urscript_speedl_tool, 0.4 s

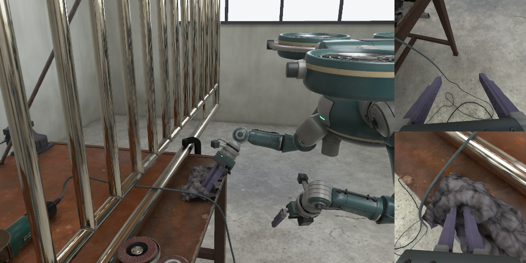R 26 623 1110, -56 78 -27, -43 0 90, 15. L 276 634 904, -13 79 60, 99 5 14, 80. Camera 1379, 0 34 94, 100 1 0

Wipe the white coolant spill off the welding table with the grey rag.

speedl(in_tool([-0.060, 0.101, -0.045, -0.17, -0.02, 0.20]), a=5) # right
rq_move(208) # right
speedl(in_tool([0.000, 0.000, 0.000, 0.00, 0.00, 0.00]), a=5) # left
rq_move(0) # left
